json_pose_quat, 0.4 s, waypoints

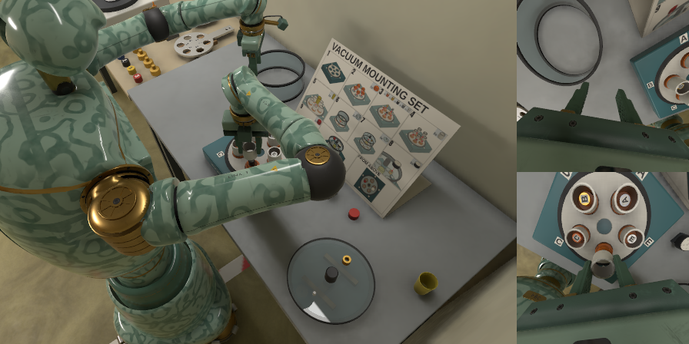R 397 -73 133, 0 0 -100, 77 -64 0, 38. L 580 169 166, 1 0 -100, -69 -72 -1, 50. Base. Camera 122 -597 842, 29 51 -81, 83 -56 -6
{"right": {"position": [0.397, -0.073, 0.133], "rotation": [0.002, 0.904, 0.427, 0.001], "gripper": 0.038}, "left": {"position": [0.580, 0.169, 0.166], "rotation": [0.002, -0.927, 0.374, -0.004], "gripper": 0.050}, "base": [0.000, 0.000, 0.000]}

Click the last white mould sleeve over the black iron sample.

{"right": {"position": [0.397, -0.074, 0.128], "gripper": 0.027}, "left": {"position": [0.580, 0.170, 0.166]}}
